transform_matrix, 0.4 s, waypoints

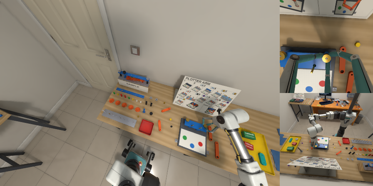R 628 -388 857, 0 0 -100, -32 -95 0, 21, tips 0 -17 198, 16 5 198, -12 12 198. Base. Camera 242 21 1677, 44 24 -87, 47 -88 -1
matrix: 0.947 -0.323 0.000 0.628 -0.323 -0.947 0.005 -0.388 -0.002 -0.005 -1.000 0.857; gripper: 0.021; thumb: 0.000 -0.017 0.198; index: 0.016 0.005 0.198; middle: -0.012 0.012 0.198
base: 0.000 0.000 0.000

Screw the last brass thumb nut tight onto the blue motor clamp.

matrix: 0.905 -0.426 -0.001 0.629 -0.426 -0.905 0.006 -0.388 -0.003 -0.006 -1.000 0.858; gripper: 0.006; thumb: 0.000 0.002 0.191; index: -0.016 0.001 0.186; middle: 0.007 -0.015 0.185
base: 0.000 -0.001 0.000
